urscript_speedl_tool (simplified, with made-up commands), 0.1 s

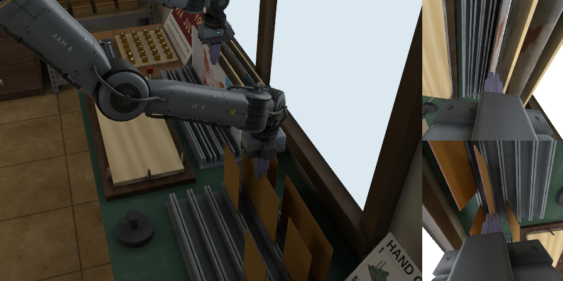R 123 842 901, 0 100 0, -95 0 -30, 1. L 12 815 1399, 0 100 0, 95 0 31, 0. Base. Camera 1021, 0 64 77, 100 0 0

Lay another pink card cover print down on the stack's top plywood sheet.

right: speedl(in_tool([0.000, 0.003, -0.040, 0.00, 0.00, 0.00]), a=5)
right: rq_move(255)
left: speedl(in_tool([-0.002, 0.002, -0.051, 0.00, 0.00, 0.00]), a=5)
left: rq_move(255)
set_base([0.000, 0.000, 0.00])
